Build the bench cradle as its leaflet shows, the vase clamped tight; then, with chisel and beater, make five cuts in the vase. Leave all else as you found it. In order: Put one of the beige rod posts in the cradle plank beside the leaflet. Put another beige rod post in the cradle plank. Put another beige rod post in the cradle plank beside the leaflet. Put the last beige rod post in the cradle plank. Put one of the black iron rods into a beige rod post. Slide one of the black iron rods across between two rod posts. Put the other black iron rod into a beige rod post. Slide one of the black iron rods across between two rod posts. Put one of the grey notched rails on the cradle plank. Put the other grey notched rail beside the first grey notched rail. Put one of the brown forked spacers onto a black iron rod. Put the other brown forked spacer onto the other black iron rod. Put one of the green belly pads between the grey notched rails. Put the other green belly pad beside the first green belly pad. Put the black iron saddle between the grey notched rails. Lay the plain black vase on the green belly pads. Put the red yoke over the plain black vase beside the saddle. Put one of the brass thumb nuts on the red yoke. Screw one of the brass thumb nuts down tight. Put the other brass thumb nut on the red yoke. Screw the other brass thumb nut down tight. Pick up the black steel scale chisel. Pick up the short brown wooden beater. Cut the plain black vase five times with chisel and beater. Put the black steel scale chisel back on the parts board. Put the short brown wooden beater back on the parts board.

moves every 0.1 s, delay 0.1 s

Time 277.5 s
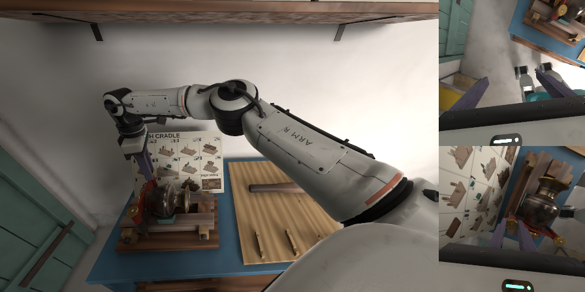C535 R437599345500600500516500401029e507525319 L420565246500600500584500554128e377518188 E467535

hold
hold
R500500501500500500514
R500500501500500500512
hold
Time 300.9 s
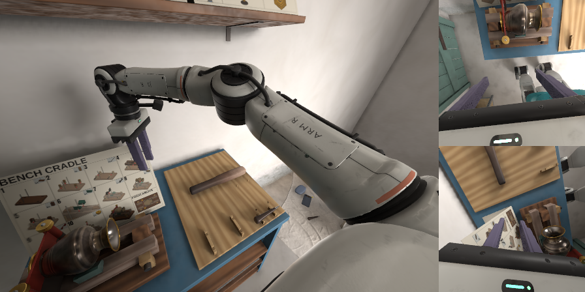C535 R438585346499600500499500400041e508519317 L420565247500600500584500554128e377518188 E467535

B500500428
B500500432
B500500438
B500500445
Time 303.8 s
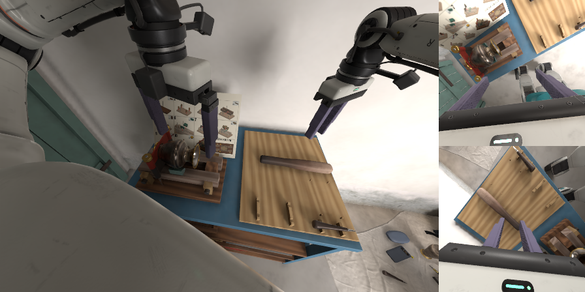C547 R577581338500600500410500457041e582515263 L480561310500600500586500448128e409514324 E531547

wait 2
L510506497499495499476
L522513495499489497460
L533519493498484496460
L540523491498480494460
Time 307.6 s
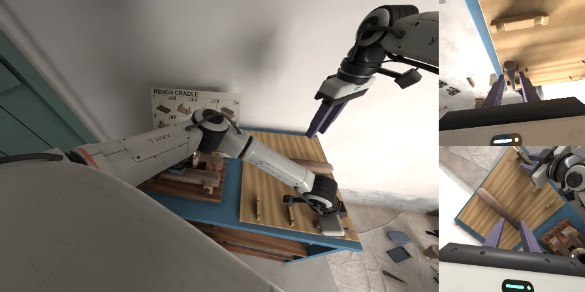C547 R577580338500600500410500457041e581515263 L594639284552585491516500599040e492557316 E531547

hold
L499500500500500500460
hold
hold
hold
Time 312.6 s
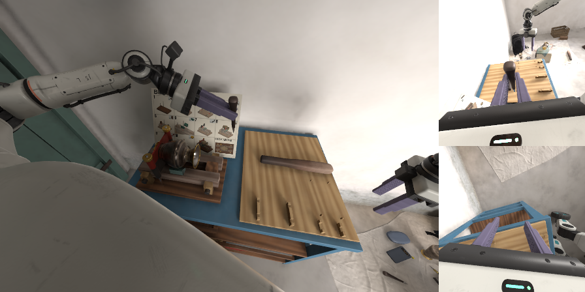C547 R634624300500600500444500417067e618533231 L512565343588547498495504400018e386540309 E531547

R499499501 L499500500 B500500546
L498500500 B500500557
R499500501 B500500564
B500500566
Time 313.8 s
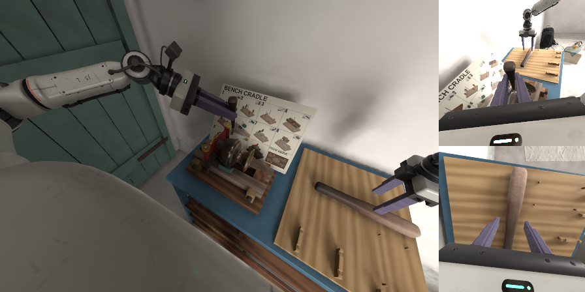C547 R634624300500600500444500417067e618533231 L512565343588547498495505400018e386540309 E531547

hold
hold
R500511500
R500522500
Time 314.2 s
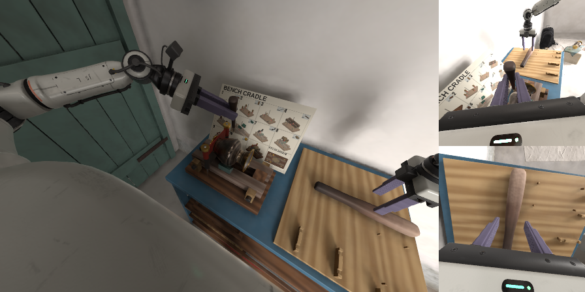C547 R634624300500600500444500417067e618533230 L512565343588547498495505400018e387540309 E531547

R500529500
R500529501
R500526500
R500521500
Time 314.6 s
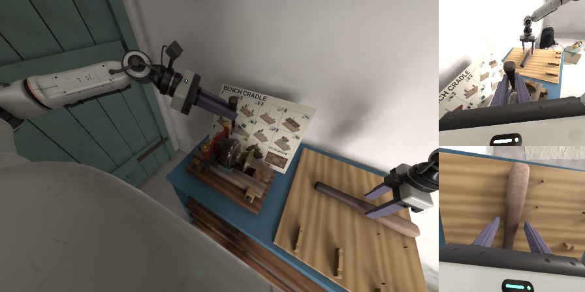C547 R634636300500600500444500417067e616539233 L512565343588547498495505400018e387540309 E531547

R500512500
hold
hold
R500499500500500500460
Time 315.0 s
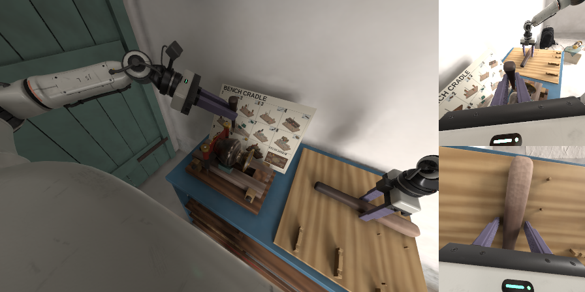C547 R634642300500600500444500417067e616543234 L512565343588547498495505400018e387540309 E531547

R500500500500500500460
R500500500500500500460
R500500500500500500460
R500500500500500500460
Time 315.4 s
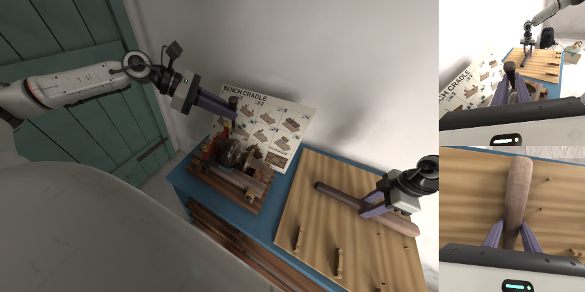C547 R634642300500600500444500417044e616543234 L512565343588547498495505400018e387540309 E531547

R500500500500500500490
R500500500500500500490
R500500500500500500490
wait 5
R500487500 L499505501
R498474500 L498510502
R490462503501496503500 L498510502
R478456504502490507500 L498509501
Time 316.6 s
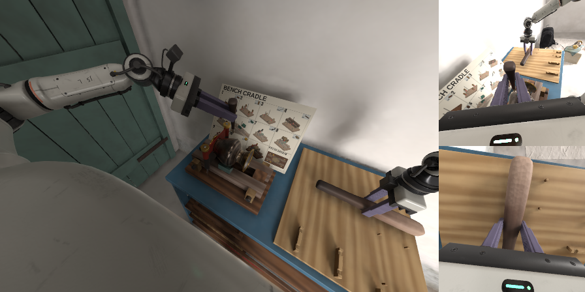C547 R634636300500600500444500417044e616540233 L512567344588547498495504400018e386541309 E531547

R466458506503485511500
R457463507504481514500 L499501500
R453465508505479515500
R452465508506479514500
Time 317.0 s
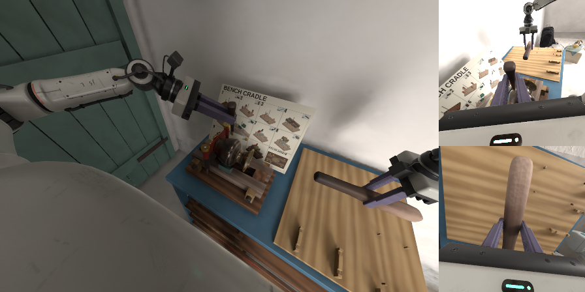C547 R620619303484599503464497407044e619533229 L511569344588547498495504400018e386541309 E531547

R452465508507479514500
R452465508508480514500
R452465508509481514500
R453464507510481514500e498497505
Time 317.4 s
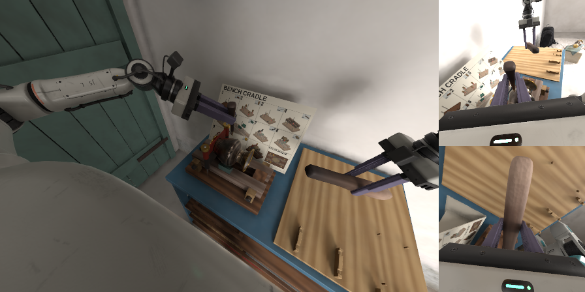C547 R601605306465594505492502400044e619531228 L511569344588547498495504400018e386541309 E531547

R453464507511481515500e497497507
R454464508512482515500e497501506
R454464508513483514500
R454464507514484514500 L500500500
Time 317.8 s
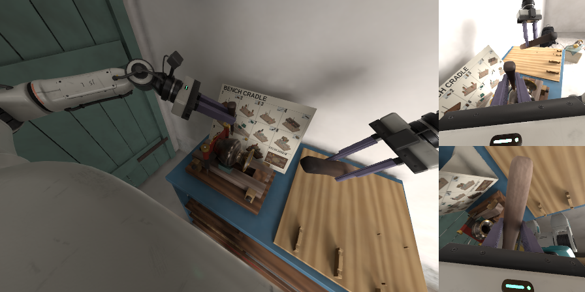C547 R580590309444583506519520404044e618531231 L511569344588547498495505400018e386541309 E531547

R454463507515485514500
R454463507516486514500
R454463508517487514500
R454463508518487514500
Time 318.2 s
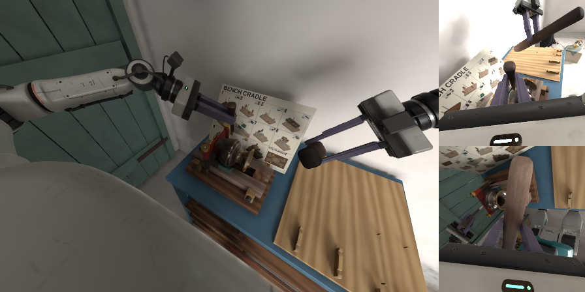C547 R560574313427568507535546418044e616533234 L511570344588547498495504400018e386541309 E531547

R455463507519488514500
R455463507519490514500
R455462507519491513500
R456462508520491513500
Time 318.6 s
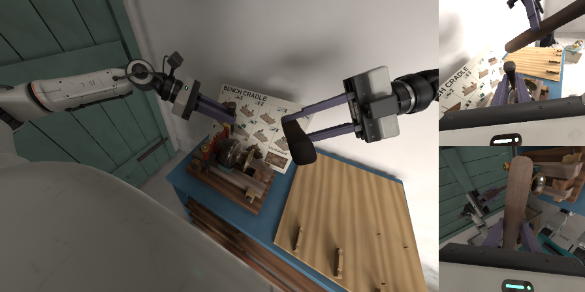C547 R537556317412546508535576446044e613538239 L511570344588547498495504400018e386541309 E531547

R456462508521492514500
R456463507521494514500
R457463506520495514500
R461465506519495513500
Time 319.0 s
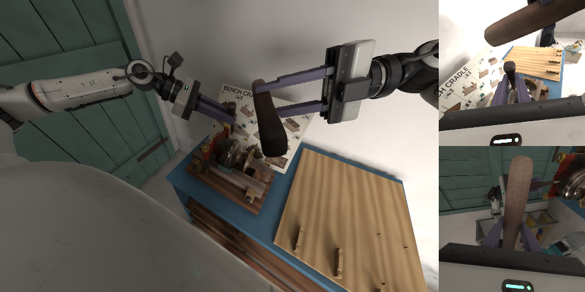C547 R517539320404525508523595478044e606543247 L511570344588547498495504400018e386541309 E531547

R469473505515496511500
R478481503511498508500
R489489501506499504500
hold
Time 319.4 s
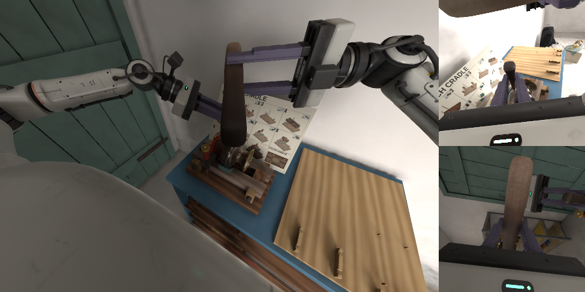C547 R503527323400508506508600502044e598547254 L511570344588547498495504400018e386541309 E531547

hold
hold
L501505499499501500500
R501499499 L502510499
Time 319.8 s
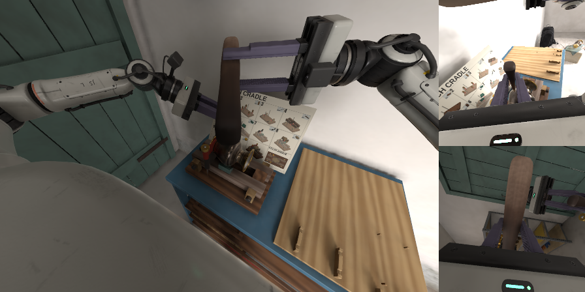C547 R502526323400507506507600504044e598548255 L511570344588547497495504400018e386541309 E531547

R502499500 L502510500
R501499500500500501500 L501507500
L500506500
L500505500
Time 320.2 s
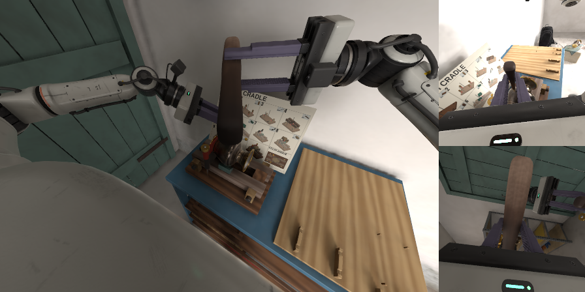C547 R503526323400507506507600504044e598548254 L512574344588547496494504400018e387542309 E531547

hold
hold
hold
R506570504
R510630506e494565482
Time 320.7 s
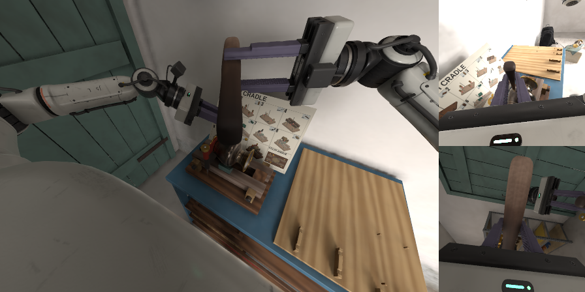C547 R503526323400506506507600504044e598548254 L512574344588546497494504400018e387542309 E531547

R508597503
R502524501499500500500
R502475509492501498490
R505438518489501501490
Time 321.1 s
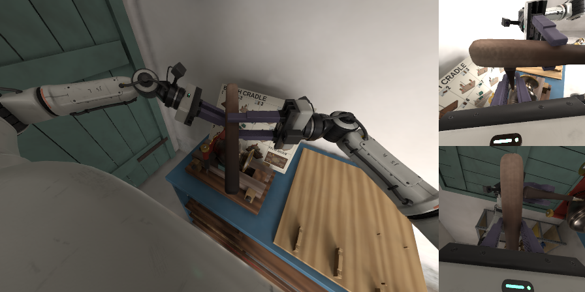C547 R505560324400503505503600507047e595567249 L512575345588547498495505400018e387542309 E531547

R505413519490500503490 L499494497
R504418516492500503490 L499490499498500501500
R502449509495501503490 L503494508491500504500
R501483504 L506503514485501508500
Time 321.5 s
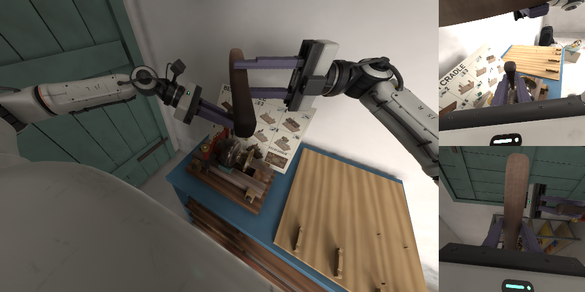C547 R507529332400501505500600493044e593549258 L512573344588548496494503400018e387542310 E531547

L505509511489500506500
L501509503496499502500
L499505499
hold
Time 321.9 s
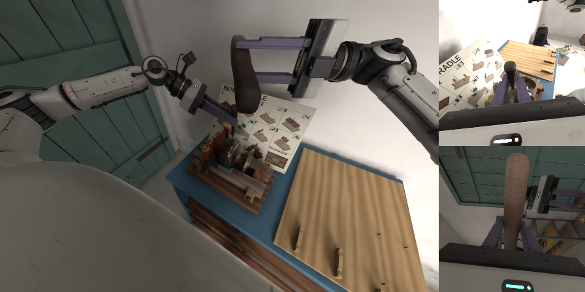C547 R508525333400499506499600491044e592547259 L513575348584553488494487401018e394546315 E531547

hold
hold
hold
R501508505497500502500
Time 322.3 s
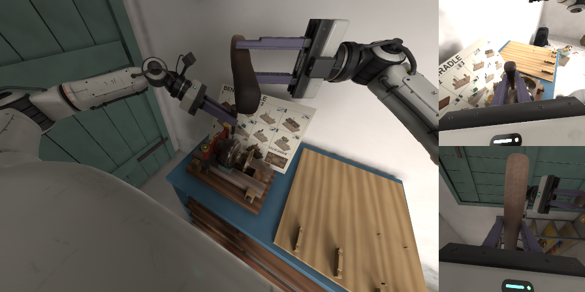C547 R508525333400499506499600491044e593547259 L513575348584552489495487401018e393546316 E531547

R502526509494501503500
R501582503
R500624495499501501500
R500582493
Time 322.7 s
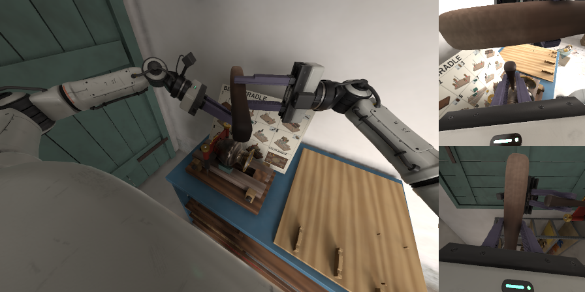C547 R508542335400498507497599486044e591556258 L514575348584552489495488401018e394546316 E531547

R498513497499500498490
R491467493499500493490
R484433487503500492490 L501496494
R483429484505500494490 L500493496
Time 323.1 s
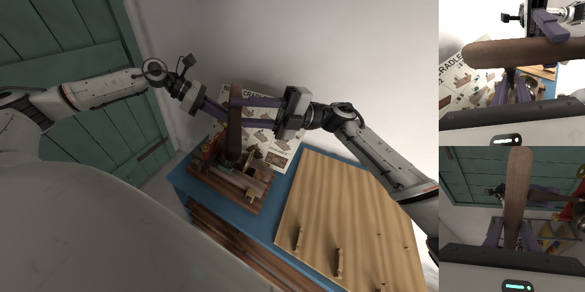C547 R505550331400499507498600491043e591564254 L513576349584553490495488401019e393546315 E531547

R488447488505500496490 L499490496500501499500
R495472495503500499490 L494493494506500495500
R499490498 L488499489511500492500
L491504491508500494500
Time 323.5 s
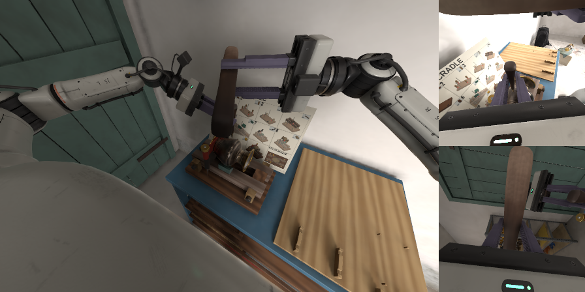C547 R501532327400504508504600497043e595551255 L511574346586550492494494400018e391545313 E531547

L498507497
L501506501
hold
hold
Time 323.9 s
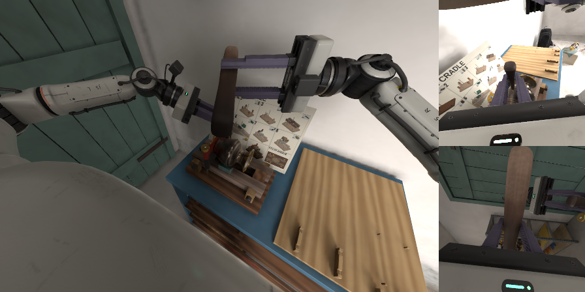C547 R501531327400503507503600497043e596551255 L510575345588547494494499400018e387542309 E531547

hold
hold
R507498499500499504500 L500496496499501504500
R516497497500498509500 L501490494498501507500
R522497496500498513500 L505491492498500512500
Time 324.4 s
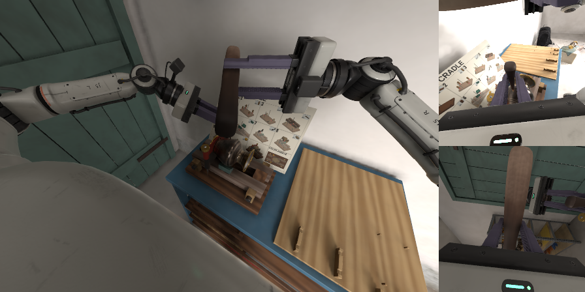C547 R503531326400499506499600497043e596552255 L510574344586550493493498400018e387542309 E531547

R523497496500498514500 L506497491498500515500
R520497496500499513500 L504502493498500513500
R516497496500499510500 L502505495498500510500
R508498497500499505500 L500507497
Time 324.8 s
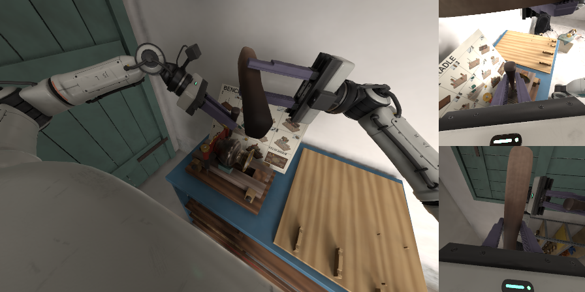C547 R513530325402480505480598497043e595562252 L512573341575566492494494400018e393544316 E531547

L498508499
R499500500
hold
hold
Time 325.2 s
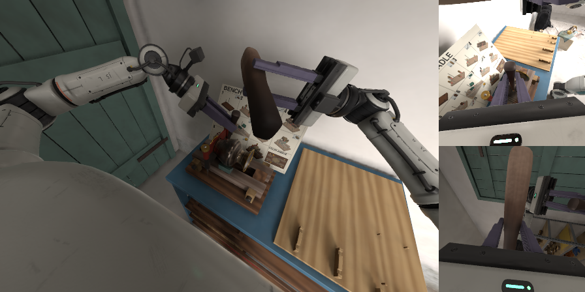C547 R514530324403477504477597496043e595564251 L512575341573567491494493400018e395544317 E531547

hold
R487564498
R477619495e477552485
R483585494
R497515499499500499500
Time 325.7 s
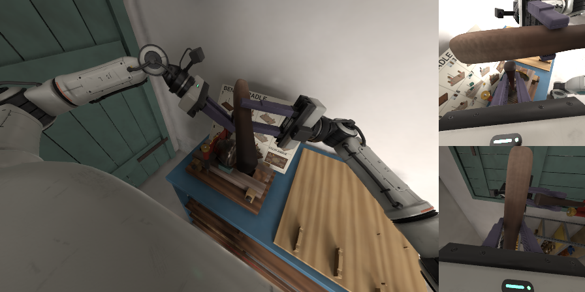C547 R510550324402478504478598497043e590576248 L512575341573567492494494400018e395545317 E531547

R514462510492498499490
R529423521488498503490
R530417520490499504490 L502492500
R522438514493500503490 L503489501499500501500
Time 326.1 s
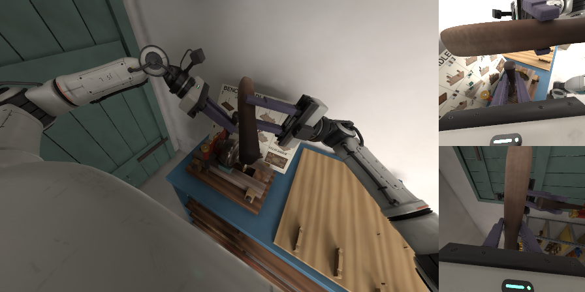C547 R515543328404472505472596492043e591570250 L511576341573568491494493400018e395545317 E531547

R513466507497500502490 L508494507494500504500
R504488502 L511501512490500507500
L507506508492500505500
L501507502
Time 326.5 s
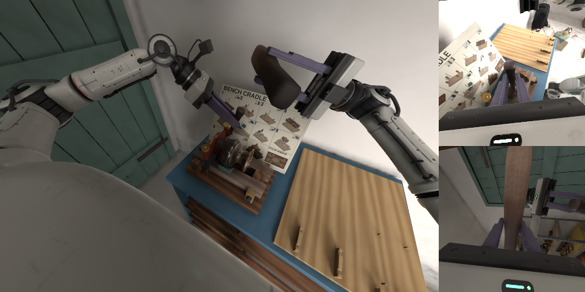C547 R521527331405470507470594486042e593561254 L515574343569571485495484401018e403546323 E531547

R499498498500500500500 L498504499
L499501499501500500500
L500500500
R500500500
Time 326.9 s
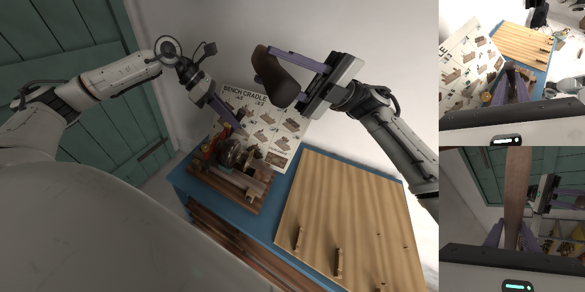C547 R521526331405470507470594485042e593561254 L515576344568572484495482402018e404547323 E531547

hold
L501497500500500496500
L502496501501499493500
L500496501501499493500
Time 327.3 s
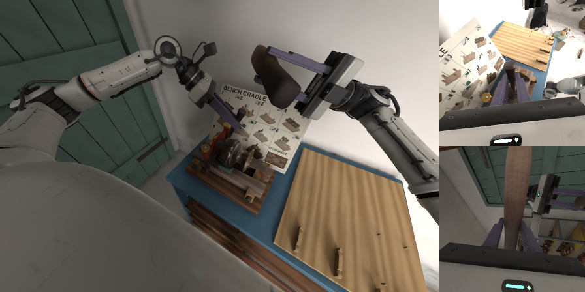C547 R521527331405470507470594485042e593561254 L515576344568571484495482402018e403547323 E531547

L500497500501499494500
L500501500
L499504499500500499500
L499503499
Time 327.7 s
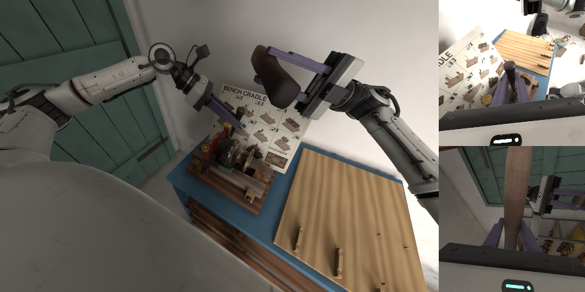C547 R521527331405470507470594485042e593561254 L515575344575565486495484401018e399547320 E531547

hold
hold
R481567491499498501500
R465623482498496501500
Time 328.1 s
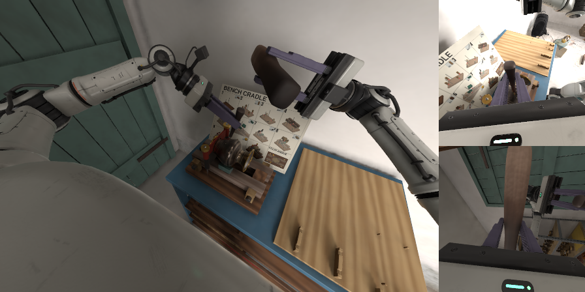C547 R521527331405470507470594485042e593561254 L515575344576564486495485401018e399547320 E531547

R475587486
R494515495
R506465495498498495490
R514428493500498495490 L503491501
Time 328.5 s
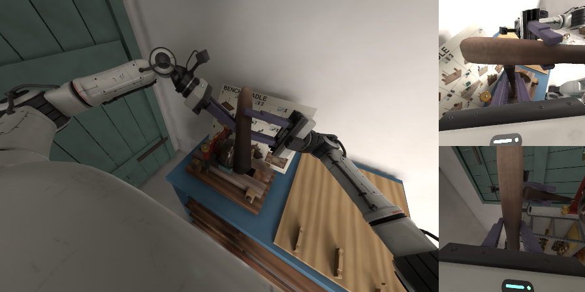C547 R513557326406468504467593486045e586578249 L514578344574566485495484401018e399548320 E531547

R516423493502499496490 L502492500
R512442494502499497490 L502490500500500499500
R507468497501499499490 L503491498502500494500
L502494494503499489500
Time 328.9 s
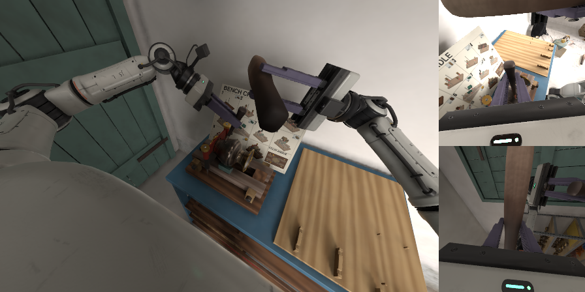C547 R518529324404474502474596487042e596564250 L516574344575564486495484401018e399547320 E531547

L501498493503499489500
R499499499501500501500 L500501494503499491500
L500505496
R500499500 L498507498
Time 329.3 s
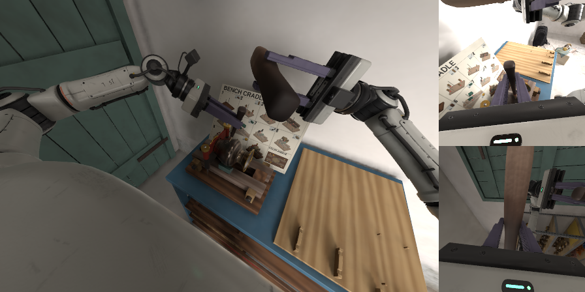C547 R519527324404474502474596487042e596563251 L516573342584553489494490401018e393546315 E531547

L498505500
L499503500500500500500
hold
hold
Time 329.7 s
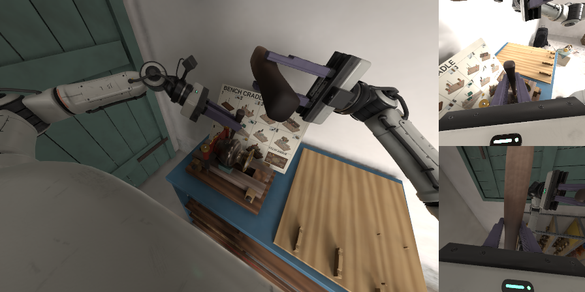C547 R519526324404473502473596488042e596563251 L516574341585551490494490401018e392546314 E531547

R493500493503499498500 L498500498503500497500
R486502486506497495500e504494499 L496498496505500494500
R483502483507497494500 L495496494506500492500
R486501486506497495500 L496496494506500492500
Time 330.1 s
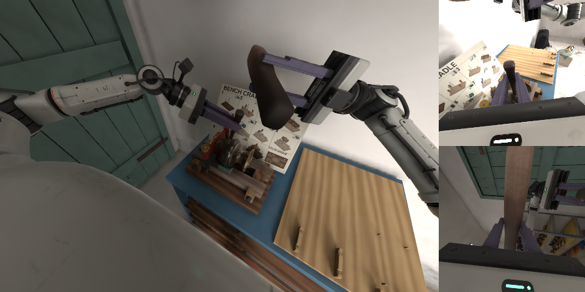C547 R516527321403477499477597491042e597562251 L515574340587548492494494400018e389545311 E531547

R492501492504498497500 L497500496505500495500
R498500497 L498503499
L499503500
L499503500500500500500
